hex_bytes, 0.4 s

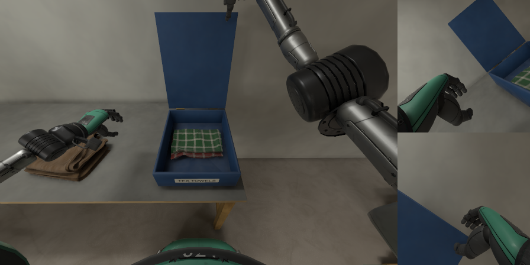R 111 27 703, -2 72 69, -1 -69 72, 48, tips 15 16 124, 21 78 125, 4 78 125, -12 79 122, -28 81 109. L -326 358 389, 8 85 52, -13 53 -84, 39, tips 15 -20 124, 21 -74 125, 4 -74 125, -13 -75 122, -27 -76 110. Base. Head 0 42. Camera 578, 0 71 71, 100 0 0

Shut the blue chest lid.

7FF78F96D80080080081680080080080080080080080080080080080080080080080080080080080080096B800800800800800800800800800800800800800800800800800800800800
